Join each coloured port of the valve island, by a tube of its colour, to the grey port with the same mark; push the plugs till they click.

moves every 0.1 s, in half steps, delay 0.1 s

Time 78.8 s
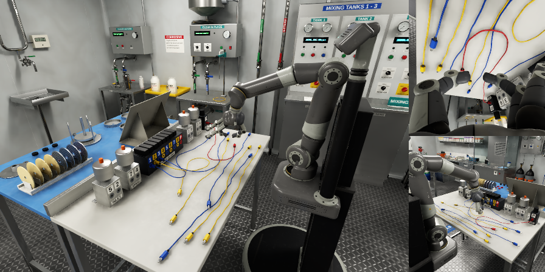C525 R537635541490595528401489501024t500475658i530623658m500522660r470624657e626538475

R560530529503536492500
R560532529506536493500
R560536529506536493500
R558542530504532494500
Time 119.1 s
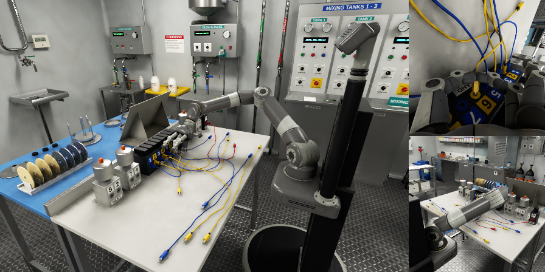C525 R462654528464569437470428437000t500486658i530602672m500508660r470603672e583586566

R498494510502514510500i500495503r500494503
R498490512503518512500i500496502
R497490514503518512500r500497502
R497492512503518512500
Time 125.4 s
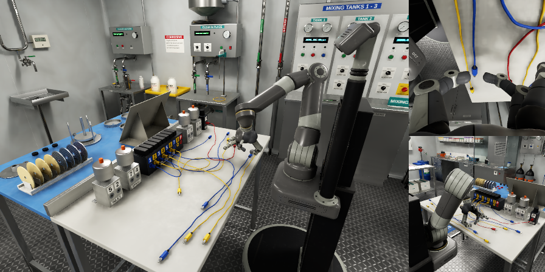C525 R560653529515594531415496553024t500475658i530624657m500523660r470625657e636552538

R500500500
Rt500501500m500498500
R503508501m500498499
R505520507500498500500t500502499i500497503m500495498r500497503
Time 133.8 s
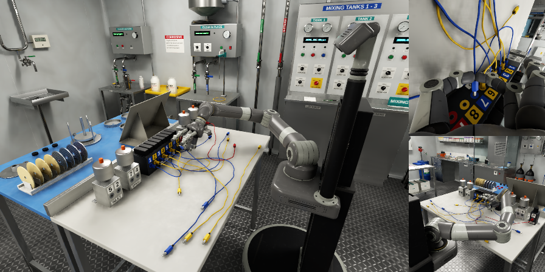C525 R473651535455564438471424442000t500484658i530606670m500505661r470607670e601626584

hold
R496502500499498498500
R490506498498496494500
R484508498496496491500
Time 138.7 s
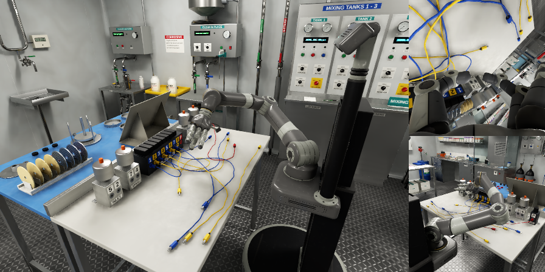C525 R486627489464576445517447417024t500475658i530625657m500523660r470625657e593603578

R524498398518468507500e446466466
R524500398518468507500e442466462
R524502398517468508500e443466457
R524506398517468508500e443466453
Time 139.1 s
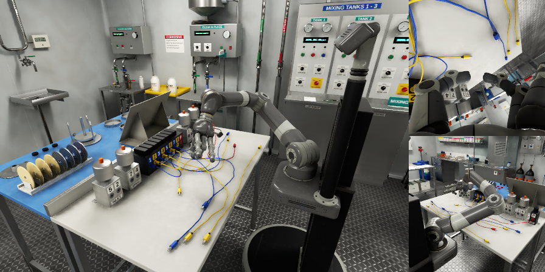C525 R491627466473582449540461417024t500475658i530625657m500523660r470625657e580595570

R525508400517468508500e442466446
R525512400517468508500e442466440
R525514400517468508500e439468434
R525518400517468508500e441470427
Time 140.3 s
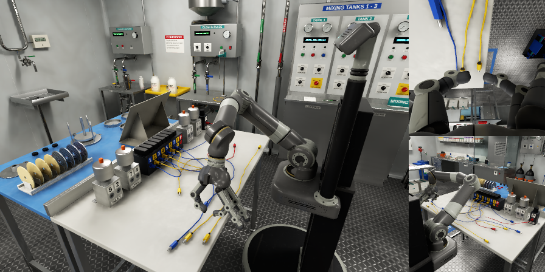C525 R507647403487594469588496452024t500475658i530625657m500523660r470625657e544578521

R503538488
R501518497
hold
R499500503
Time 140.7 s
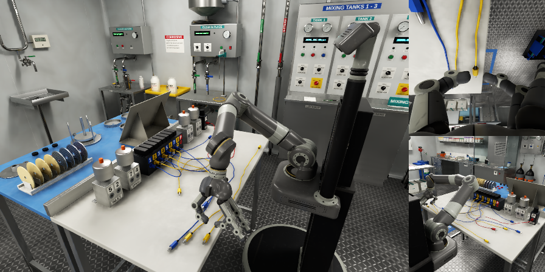C525 R508654400487594469588496452024t500475658i530625657m500523660r470625657e541581517

hold
hold
hold
R498510496
R497522493t500502499i500497502m500497499r500499501
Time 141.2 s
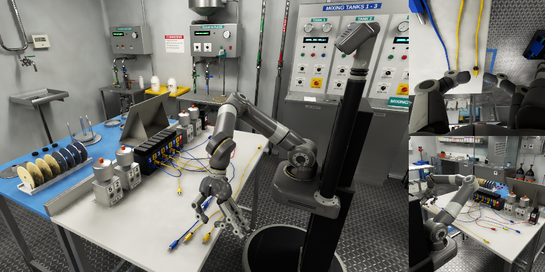C525 R508654400487594468588496452024t500475658i530625657m500523660r470625657e541581518

R496532491500498500500t500503500i500501500m500497501r500500499
R497534493t500501500i500501500m500499500r500499500
R498530494t500503499i500497502m500496499r500498501
R498524496t500499500i500500501m500499500r500503497
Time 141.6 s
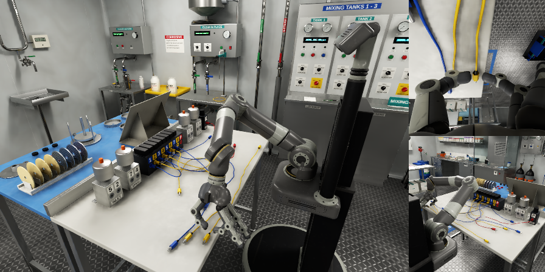C525 R507660399488594468588496453020t500477658i530625657m500520660r470621660e539584516

R499516498t500501499i500499501m500497499r500504496
R500510500t500502501i500504496m500500501r500507494
Rt500501500i500503497m500498500r500506495
Rt500502500i500499501m500496499r500502498
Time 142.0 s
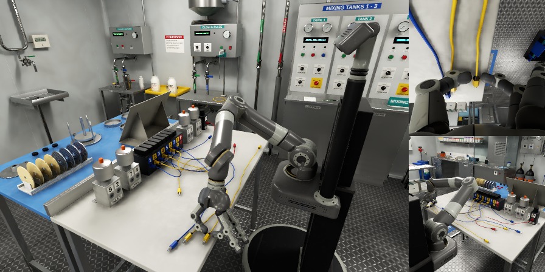C525 R507664398487594468588496453017t500478657i530622659m500518659r470619662e537585515

Rt500504499i500496504m500493497r500495504
Rt500501502i500505496m500501501r500502498
Rt500500502i500505495
Rm500505502
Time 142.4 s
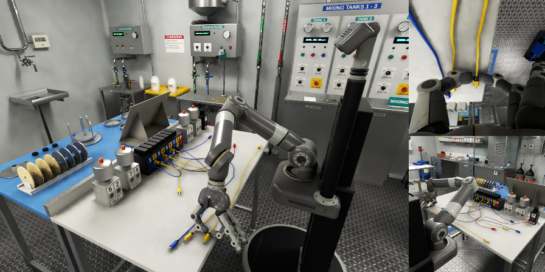C525 R507664398487594468588496453010t500481656i530619662m500514658r470620661e538585515

Rt500498502i500502498
Rt500504501m500495500
Rm500495500
Rm500495500
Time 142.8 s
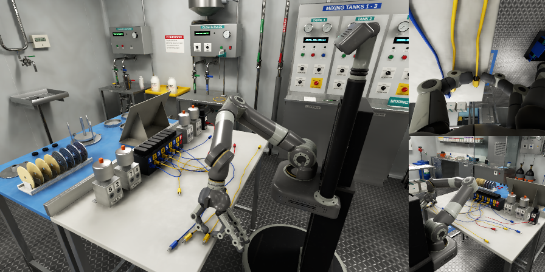C525 R507664398487594468588496453013t500481657i530625657m500517660r470624657e538585515

Rt500503501m500495500
Rt500503501m500495500
Rt500503501m500495500
Rt500499501m500499500
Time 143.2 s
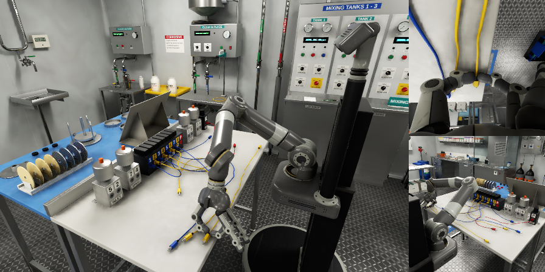C525 R507664398487594468588496453002t500485657i530625657m500511660r470624657e538585515

Rt500501499i500497503m500496498r500497502
Ri500493506r500493506
Ri500493506m500496498r500493506
R501500502t500502500i500492506r500492506e498508505
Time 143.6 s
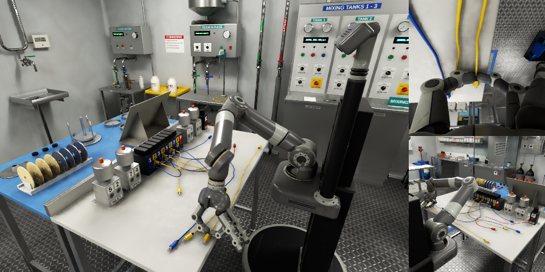C525 R507664398487594468588496453001t500486657i530622659m500510660r470622659e538585515

R500486504i500492506r500492506
R498468512i500492506r500492506
R496450532i500493505r500494504
R493440555498504501500i500497502r500497502
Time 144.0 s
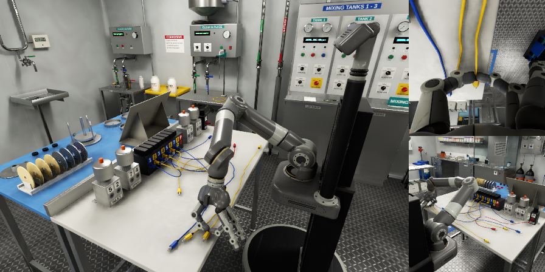C525 R507660399487594468588496453001t500486658i530612667m500509660r470612667e539584517

R488442579495512498500e540490574
R487450592492518497500r500501499e546500587
R485460598489526494500e554504590
R485468598486532493500e558510590
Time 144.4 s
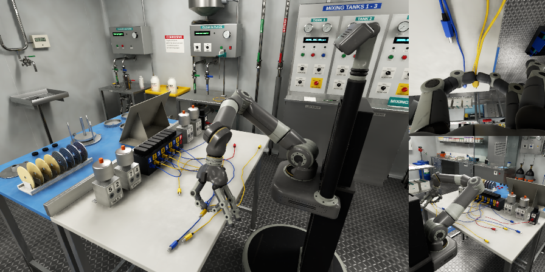C525 R504648415485593466584493446000t500486658i530609669m500509660r470609669e548581532

R485474598486534493500m500496498r500499500e561516587
R485478598486534493500i500498501r500498501e564518579
R486482600486534493500t500502499r500497502e567522576
R486486600487532495500i500497501m500497499e568524569
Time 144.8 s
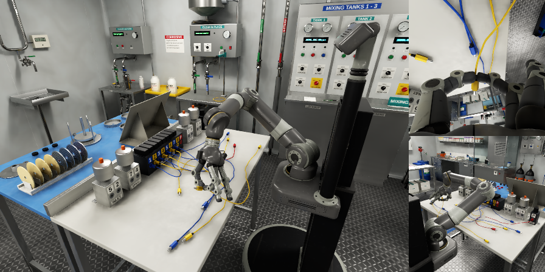C525 R501641437480589460567482428000t500486658i530609669m500509660r470608669e562585552

R485488598487532495500i500499500r500499501e570524562
R485490598486534493500i500501500e569526555
R484492600486534493500i500503499r500502499e569526551
R484494600486534493500i500502499e569526545
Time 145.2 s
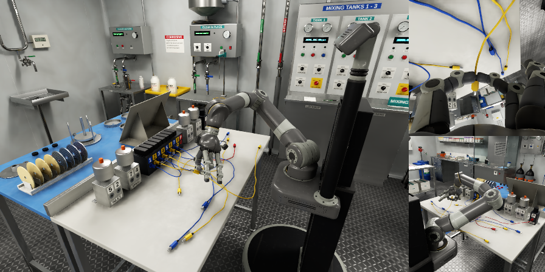C525 R497638459473585456546471416000t500486658i530607670m500508660r470607670e578591566

R486494600487534495500i500501499r500502498e566526537
R484496600487534495500
R483500598486534493500m500497498r500501500
R483502598486534493500i500499501r500499501
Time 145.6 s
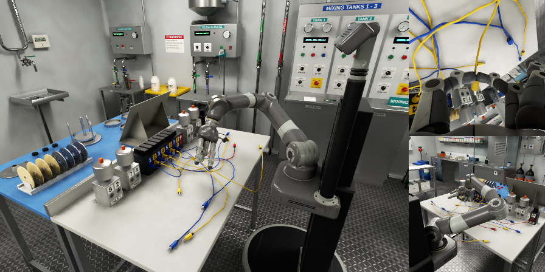C525 R494637482465582454521459411000t500486658i530609669m500508660r470609669e593597576

R483504598487534495500i500497502r500497502
R483506598487534495500e549528518
R483510598487534495500r500498501
R481512599487534495500
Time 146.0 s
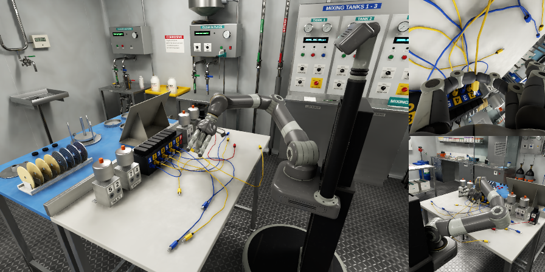C525 R490638504457578455495449414000t500486658i530607670m500508660r470607670e605603580

R481514597487532495500
R478522596487530495500
R475530593490526496500e512528508
R473536585494518496500e501530508
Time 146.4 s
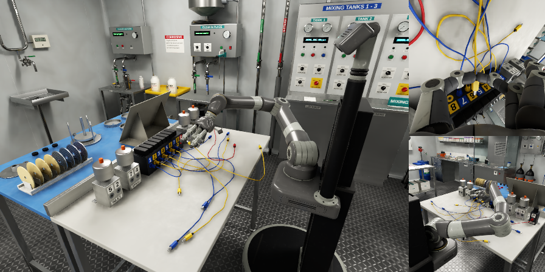C525 R485641526449576458473440425000t500486658i530607670m500508660r470606670e613607582

R472540566497510499500
R473540544500504500500
R479532522
R484520509i500501499r500501499
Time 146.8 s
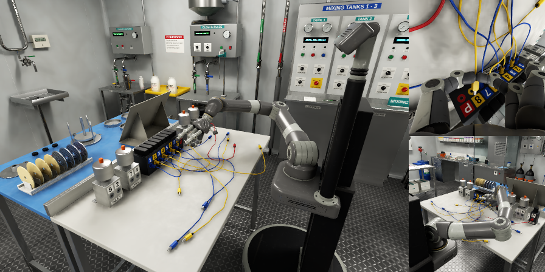C525 R479650542447575460465438430000t500486658i530607670m500508660r470606670e612614584

Ri500502499r500503499
Rt500501499i500503498r500503498
Rr500502499
R500500500
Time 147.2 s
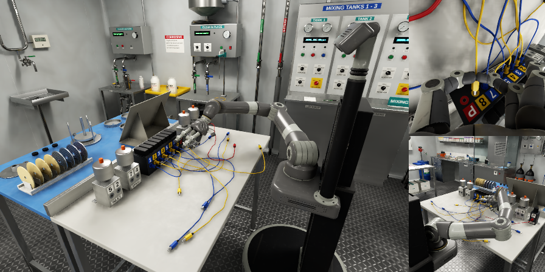C525 R477653543447575460465438429000t500486658i530608669m500508660r470609669e610615584

R498500501
R496500502498498496500
R494500501497494493500
R490502502495488487500
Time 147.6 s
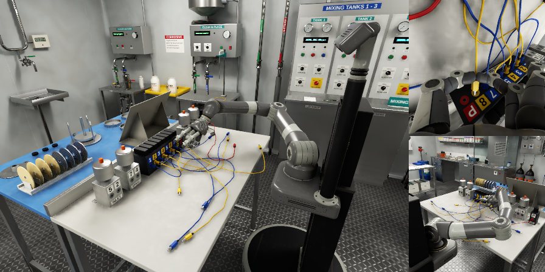C525 R477653543449576459465438429000t500486658i530609668m500508660r470609669e610614584

R486504504493484483500i500501499m500498499r500501499
R484504504492482482500
R486502504491484484500
R484500504493490490500
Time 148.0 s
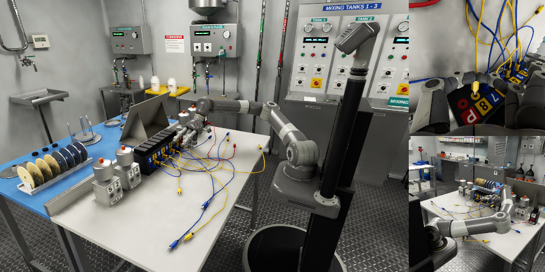C525 R474653544464578450466439429000t500486658i530610668m500508660r470610668e598613582

R485500506498494494500
R487500505
R489500505
R491500504
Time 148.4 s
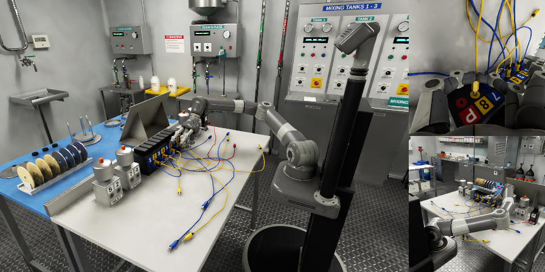C525 R471654545469579446467438429000t500486658i530610668m500508660r470610668e591612580

R491500504
hold
hold
R497496503504508505500e516508506
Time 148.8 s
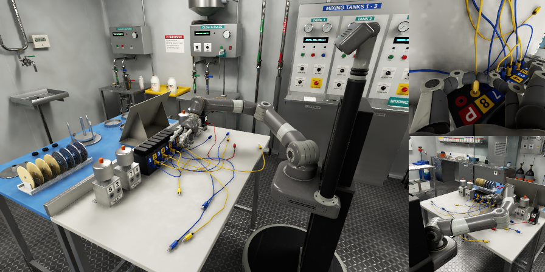C525 R470654545469579446467438429000t500486658i530610668m500508660r470610668e589612579

R498494505507514510500
R499494507505516513500
R497494508505516513500t500502499i500498501m500496498r500498501
R494496507505516513500i500497502r500497502
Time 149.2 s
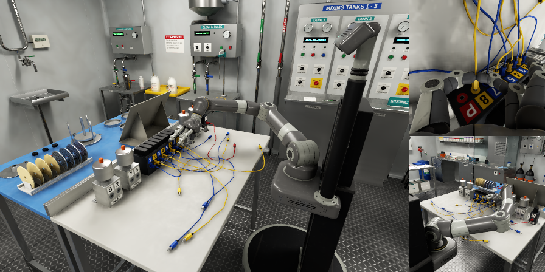C525 R470653546459578453464439430000t500485658i530610668m500509660r470610668e595613581

R494496507505516511500t500503499i500497502r500497502
R492496508503510507500i500497502r500497502
R487496510
R483498512
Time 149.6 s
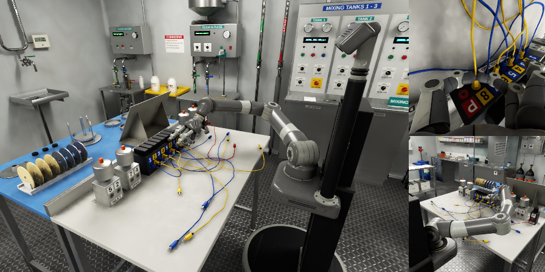C525 R469652547451577459461438431001t500485658i530607670m500509660r470607670e600613582

R479498513
hold
hold
hold
R492500506
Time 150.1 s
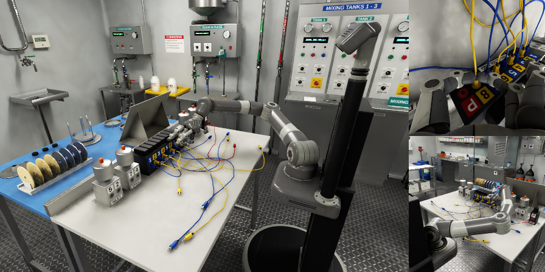C525 R468652547451577459461438432001t500485658i530606670m500509661r470606670e599613582

R496500502t500500499i500504498m500500498r500504498
R498500501t500494500i500511493m500508499r500509494
R500498500t500490501i500517488m500513500r500516489
R506488504t500490502i500514489r500515489
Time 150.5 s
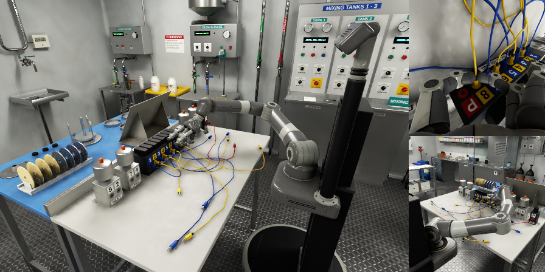C525 R468652547450576459462438431006t500483657i530613666m500513659r470612667e600613582

R514478507t500491501
R527458508501504497500t500496500m500503500
R537440506504510494500t500499500i500504496e532456493
R548434501507520491500e542440486
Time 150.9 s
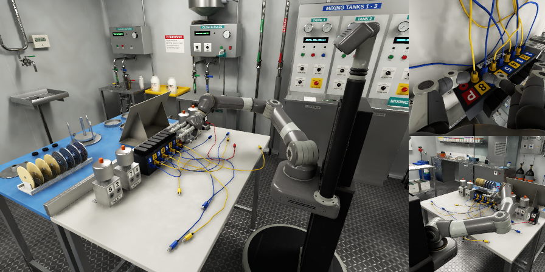C525 R472645549450577461459439432024t500475658i530621661m500522660r470624657e603609582

R555438501510526487500t500501500i500505496e547424478
R560446498512530486500e549420473
R562458497511530485500
R565466500511530485500i500501499
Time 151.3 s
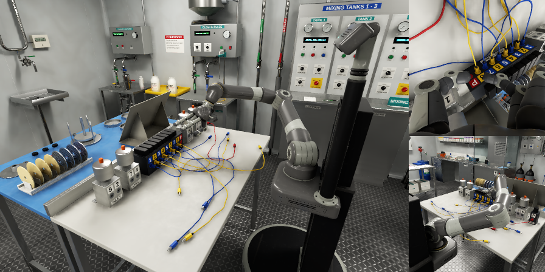C525 R485632549451584478440449438024t500475658i530624657m500522660r470625657e613594578

R569472503511530485500
R571480504511530485500
R571488504511530485500
R572496506511530485500e544454460
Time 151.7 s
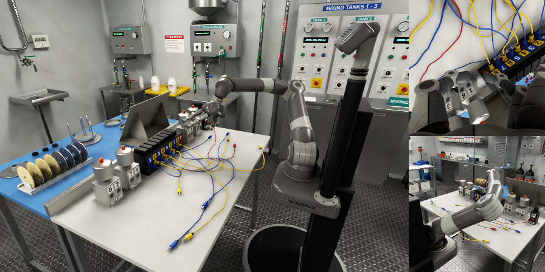C525 R500627551457590496422461451024t500475658i530625657m500522660r470625657e625579569

R573500508511530485500
R572506511509530485500
R571510509511530485500
R569516510510530483500
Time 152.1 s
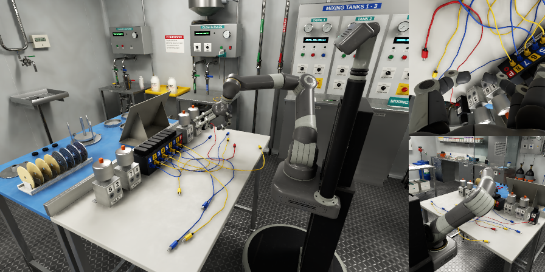C525 R517628553468594512409473469024t500475658i530625657m500522660r470625657e636569559

R566524511510532483500
R564530512511532485500
R562536513511530485500e508476468
R557546512511530485500e498480475
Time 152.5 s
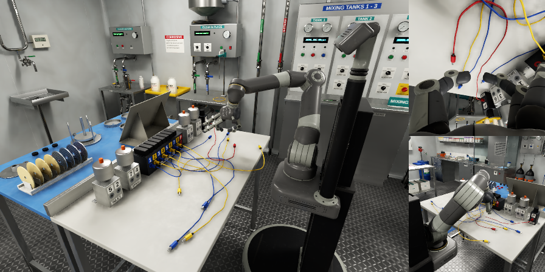C525 R532634556484595526401486491024t500475658i530625657m500522660r470625657e641561549

R553556512509528485500
R543564508508522488500
R531566506506514493500
R517554504503506497500
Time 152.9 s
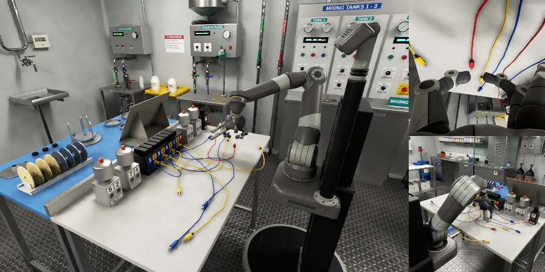C525 R543647558499594534401495509024t500475658i530625657m500522660r470625657e640558545

R507536501
R502518499
hold
hold
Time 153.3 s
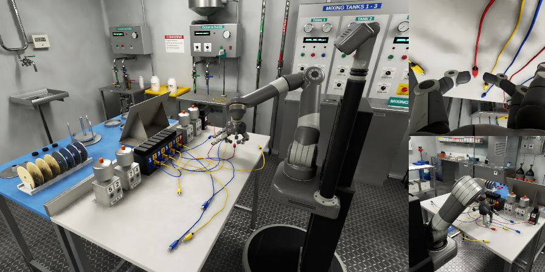C525 R545654559500594535401496511024t500475658i530625657m500522660r470625657e638558546

hold
R501510506t500504500m500496500
R500522511t500502499i500498501m500497499r500499501
R500532511t500503500i500499500m500497500r500500499
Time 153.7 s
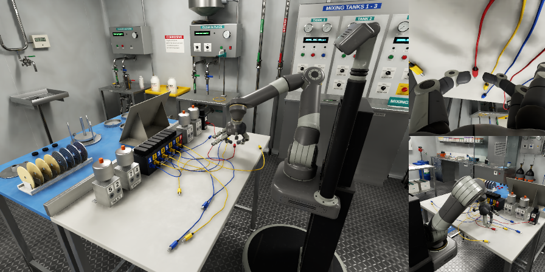C525 R545655559500594535401496511021t500477658i530625657m500521660r470625657e638558547

R501534508t500501499i500499500m500498499r500499500
R501530506t500502499i500496503m500497498r500496504
R502524504t500499500i500501499m500499500r500501499
R501516502t500501499i500500501m500497499r500497503
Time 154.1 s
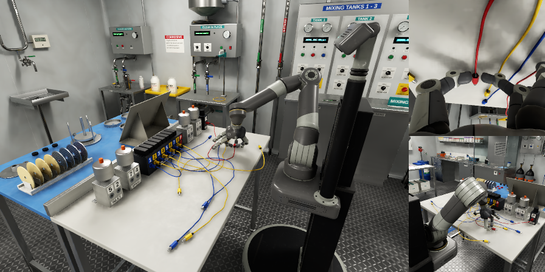C525 R545662561500594535401496511016t500479657i530622659m500518659r470623659e636560549

R500508500t500500501i500503498m500500501r500502498
R500506500t500502499i500497503m500497499r500497502
Rt500501501i500501500m500502501r500503498e499506507
hold
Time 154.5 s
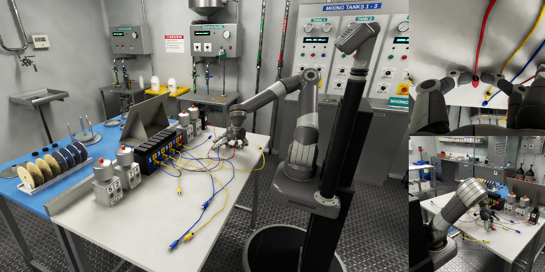C525 R545664561499594535401495511014t500479656i530624657m500516659r470621660e635560550

Rt500500502
Rt500503502m500496501
Rt500504501
Rt500504501m500495500
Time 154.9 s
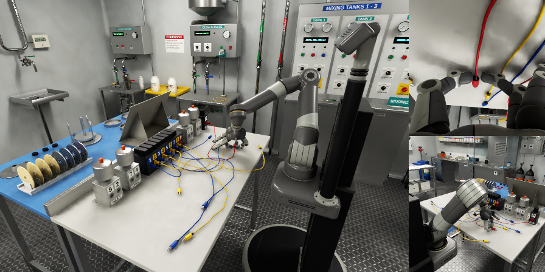C525 R545664561500594535401496511012t500481657i530625657m500517660r470625657e636561551

Rt500503501m500495500
Rt500503501m500495500
Rt500503501m500495500
Rt500503501m500495500
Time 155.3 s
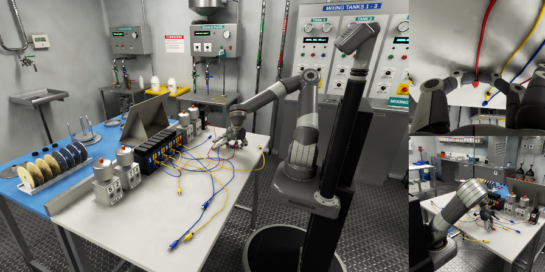C525 R545664561500594535401496511002t500485657i530625657m500511660r470625657e636561551

Rt500499500i500499500m500498499
Rt500501499i500497503m500495497r500496503
Rt500502499i500494505r500493506
Ri500493506m500496498r500493506
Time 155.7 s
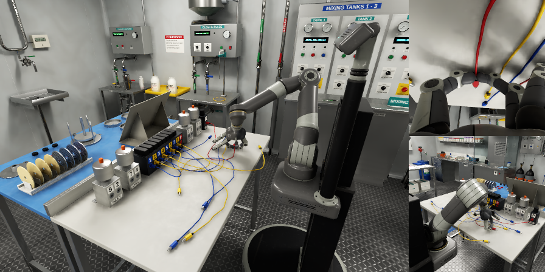C525 R545664561499594535401495511001t500485657i530624658m500509660r470622659e636561551

Ri500492507r500492506
R503502501i500492506r500492506
R503492501i500492506r500493505
R500482500r500493504
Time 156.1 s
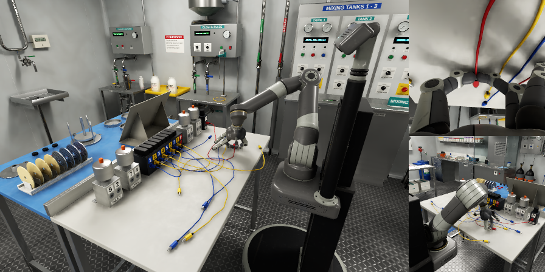C525 R545663561498594534401494511000t500485657i530621660m500509660r470613666e636561551

R499484498i500492506r500495503
Rt500501500i500493505
Rr500501500
Ri500498501
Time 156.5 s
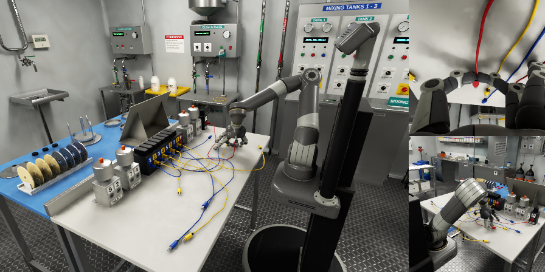C525 R545661561500594535401496511000t500485658i530611668m500509660r470608670e636560549

Rt500502499r500502499
R497496499m500496498
R485474496500498500500t500503498i500495503m500495497r500499501
R471450488498494501500i500493504m500496498r500497502
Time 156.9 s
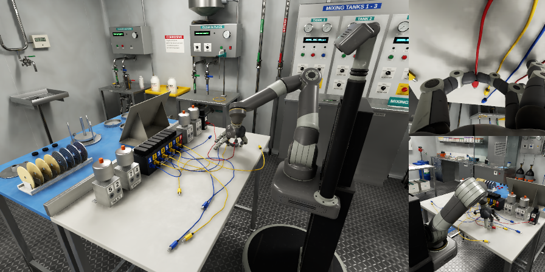C525 R544660561500594535401496511000t500485658i530610668m500509660r470610669e636560549

R460452482496484502500t500502499i500496503r500498501
R454468483495474504500i500499501r500501499
R454482485496472506500t500503499i500499500m500495498r500500499
R458488488496472506500i500497501m500495497r500497502
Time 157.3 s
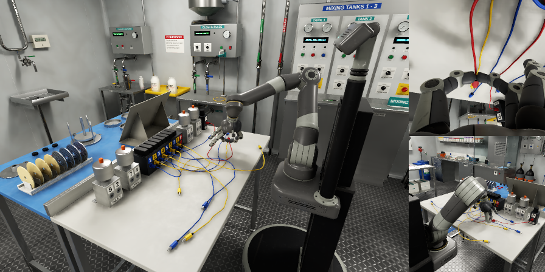C525 R535651557493595532400494496000t500485658i530606671m500508660r470608670e634559549

R458492488496470506500t500504498i500495502m500494497r500493504
R458496488496470506500t500505497i500494503m500493496r500492505e495526530
R458498488494470507500i500494503m500492496r500494503e494528533
R456498488494470507500i500495503r500496502e493526529
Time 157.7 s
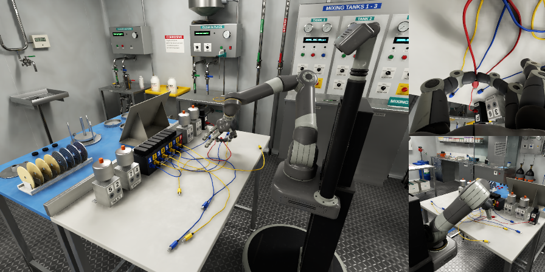C525 R525649554482595526404489474000t500485658i530600674m500508660r470601674e633563554

R457498490497472508500i500496502r500497501e489524526
R457500490497472508500r500497501
R457502490496470506500t500504498m500495497r500497501
R457502492494470507500t500503499
